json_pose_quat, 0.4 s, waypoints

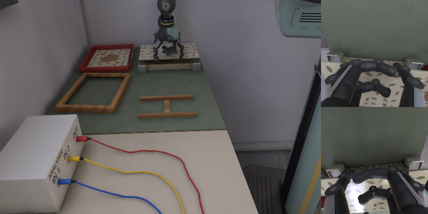R 599 -296 73, -5 9 -99, -96 -27 2, 90, tips 0 -55 145, 23 -22 97, 0 52 146, -23 -22 97. L 538 -91 73, -1 -8 -100, 95 30 -3, 90, tips 0 54 145, 23 22 98, 0 -53 147, -23 22 98. Base. Camera 244 996 497, 26 -81 -52, -96 -28 -4
{"right": {"position": [0.599, -0.296, 0.073], "rotation": [0.021, -0.796, 0.603, 0.046], "gripper": 0.090, "thumb": [0.000, -0.055, 0.145], "index": [0.023, -0.022, 0.097], "middle": [0.000, 0.052, 0.146], "ring": [-0.023, -0.022, 0.097]}, "left": {"position": [0.538, -0.091, 0.073], "rotation": [0.020, 0.591, 0.806, -0.032], "gripper": 0.090, "thumb": [0.000, 0.054, 0.145], "index": [0.023, 0.022, 0.098], "middle": [0.000, -0.053, 0.147], "ring": [-0.023, 0.022, 0.098]}, "base": [0.000, 0.000, 0.000]}

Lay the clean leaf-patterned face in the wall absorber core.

{"right": {"position": [0.597, -0.286, 0.070], "rotation": [0.025, -0.799, 0.598, 0.051], "thumb": [0.000, -0.054, 0.144], "middle": [0.000, 0.053, 0.147]}, "left": {"position": [0.540, -0.102, 0.072], "rotation": [0.030, 0.591, 0.805, -0.039], "index": [0.023, 0.021, 0.097], "ring": [-0.023, 0.021, 0.097]}}
